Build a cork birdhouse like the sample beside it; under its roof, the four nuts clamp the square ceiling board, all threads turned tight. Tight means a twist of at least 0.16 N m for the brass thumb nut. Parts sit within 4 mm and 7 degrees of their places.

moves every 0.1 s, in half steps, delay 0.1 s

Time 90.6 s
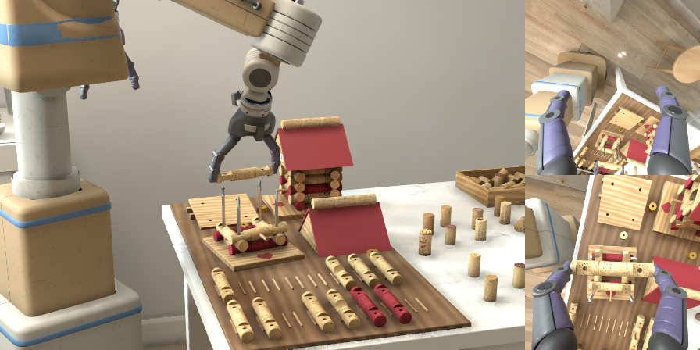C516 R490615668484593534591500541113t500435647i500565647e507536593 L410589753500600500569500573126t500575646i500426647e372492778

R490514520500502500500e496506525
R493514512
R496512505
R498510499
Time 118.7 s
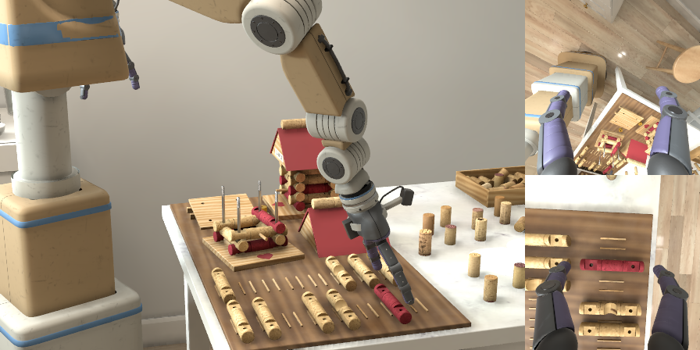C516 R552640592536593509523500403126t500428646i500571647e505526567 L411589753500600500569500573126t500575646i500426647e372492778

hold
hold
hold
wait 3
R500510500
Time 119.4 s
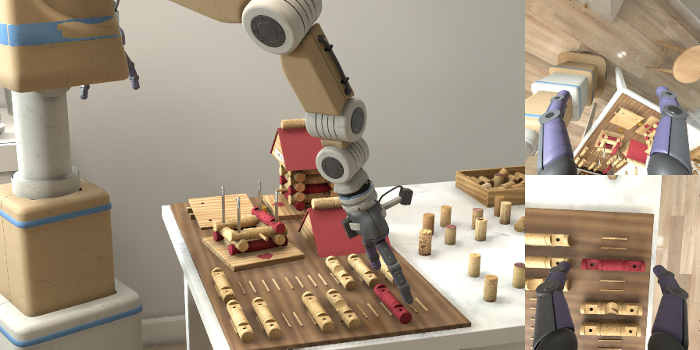C516 R552640593536593509523500403126t500428646i500571647e505526567 L411589753500600500569500573126t500575646i500426647e372492778

R501524498
R500532497
R498530499
R497526500
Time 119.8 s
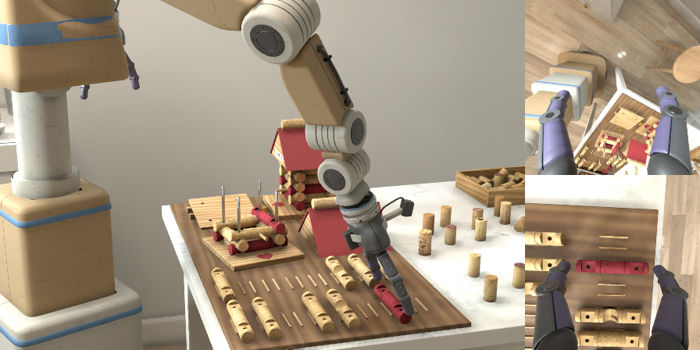C516 R552647592536593509523500403126t500428646i500571647e505531571 L411589753500600500569500573126t500575646i500426647e372492778

R499520502
R497510500
hold
hold
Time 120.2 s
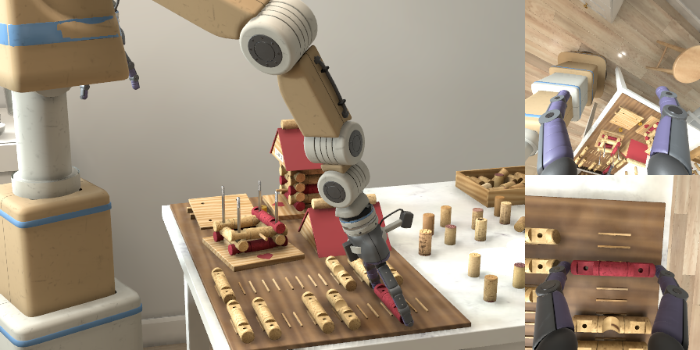C516 R552650593536593509523500403124t500429647i500570647e504534573 L411589753500600500569500573126t500575646i500426647e372492778

Rt500505500i500495500
hold
Ri500495500
Ri500498500
Rt500511503i500480504
Rt500526504i500459502
R497492500t500538502i500443496
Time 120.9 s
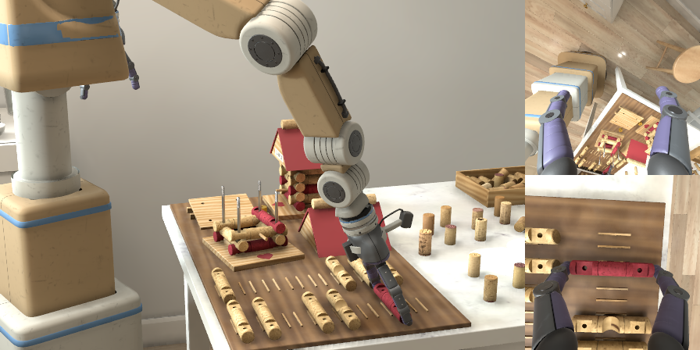C516 R553650593536593509523500403115t500433647i500564647e504534573 L411589753500600500569500573126t500575646i500426647e372492778

R496474502i500444496
R490458507t500538501i500443495
R465450526500498500500
R440452550500494500500
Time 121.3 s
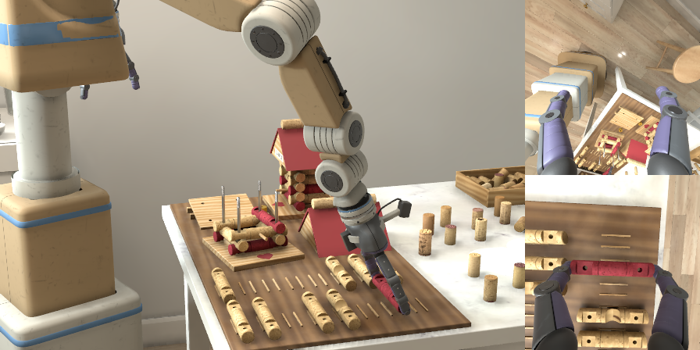C516 R549643595537593509524500403113t500435647i500565647e505528569 L411589753500600500569500573126t500575646i500426647e372492778

R428456563500494500500
R424460565500494500500e509480504
R423462567500494500500
R421464569500494500500
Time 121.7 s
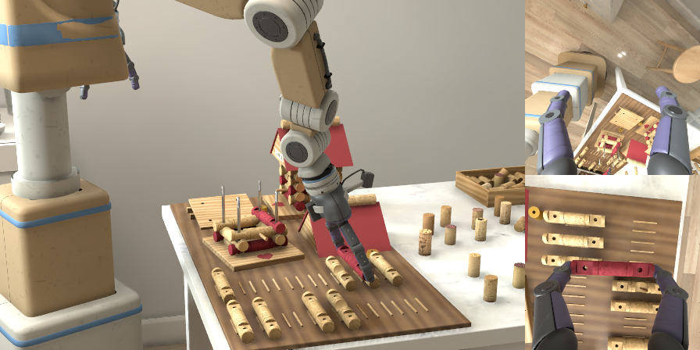C516 R534635609536593510528500404113t500435647i500565647e507523568 L410589753500600500569500573126t500575646i500426647e372492778

R423464567
R422464564499496502500
R423462567502494501500
R423462567500494500500
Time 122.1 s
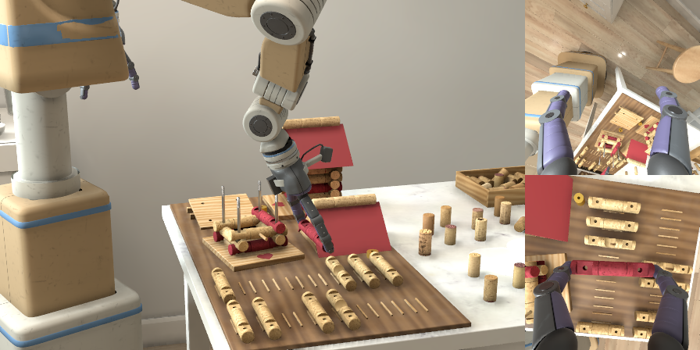C516 R517627623536593512532500405113t500435647i500565647e509524574 L410589753500600500569500573126t500575646i500426647e372492778

R421464566499494502500
R420464567499494502500e511512608
R423464567500494500500e503512627
R424464565e493502650
